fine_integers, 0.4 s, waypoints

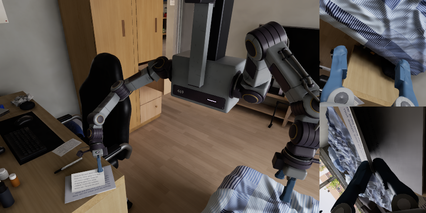R 461 -269 149, 41 62 -67, -36 -56 -74, 1. L 309 404 388, 5 -3 -100, 96 29 4, 72. Base. Camera 837 359 847, -71 -53 -47, -61 79 1
46104,-26860,14890,-22295,6558,-2975,129,30892,40401,38764,18380,24819,114,7200,0,0,0

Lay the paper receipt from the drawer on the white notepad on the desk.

45340,-27371,13658,-22304,6584,-2989,0,30889,40401,38741,18385,24816,121,7200,-26,6,-1
